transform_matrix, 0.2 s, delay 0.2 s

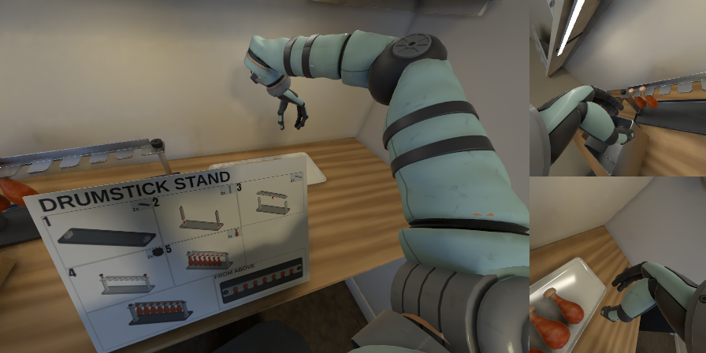R 561 -355 1086, -14 2 -99, -16 -99 0, 38, tips 12 14 104, 20 64 105, 5 65 105. L 461 275 1182, 25 2 -97, -71 -68 -20, 36, tips 13 -15 104, 20 -64 105, 5 -64 105. Base. Head -27 36. Camera 151 -39 1348, 62 -37 -69, -45 -89 7
right matrix: 0.977 -0.161 -0.140 0.561 -0.160 -0.987 0.023 -0.355 -0.142 0.000 -0.990 1.086; gripper: 0.038; thumb: 0.012 0.014 0.104; index: 0.020 0.064 0.105; middle: 0.005 0.065 0.105
left matrix: 0.661 -0.706 0.254 0.461 -0.734 -0.679 0.022 0.275 0.157 -0.201 -0.967 1.182; gripper: 0.036; thumb: 0.013 -0.015 0.104; index: 0.020 -0.064 0.105; middle: 0.005 -0.064 0.105
base: 0.000 0.000 0.000
head: -0.470 0.627

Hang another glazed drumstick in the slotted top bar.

right matrix: 0.977 -0.162 -0.141 0.566 -0.160 -0.987 0.024 -0.354 -0.143 -0.001 -0.990 1.005; thumb: 0.013 0.014 0.104
left matrix: 0.661 -0.706 0.254 0.462 -0.734 -0.679 0.023 0.274 0.156 -0.201 -0.967 1.182; middle: 0.005 -0.063 0.105
